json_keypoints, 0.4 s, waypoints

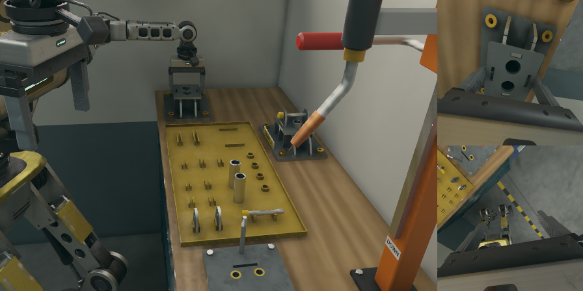R 350 -257 396, 0 0 -100, 0 -100 0, 110. L 214 639 70, 0 -1 -100, -91 -40 0, 96. Base. Camera 683 -681 653, -22 84 -50, 96 27 4
{"right": {"points": [349.7, -256.7, 515.6, 349.7, -191.7, 395.7, 349.6, -321.7, 395.6]}, "left": {"points": [213.8, 640.3, 190.2, 160.9, 616.1, 70.4, 266.6, 662.8, 70.0]}, "base": [0.0, 0.0, 0.000]}

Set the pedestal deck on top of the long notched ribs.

{"right": {"points": [349.5, -257.0, 515.6, 349.5, -191.9, 395.7, 349.5, -321.9, 395.6]}, "left": {"points": [213.8, 640.4, 189.2, 154.3, 613.2, 69.5, 273.2, 665.8, 69.0]}, "base": [-0.1, 0.0, 0.000]}
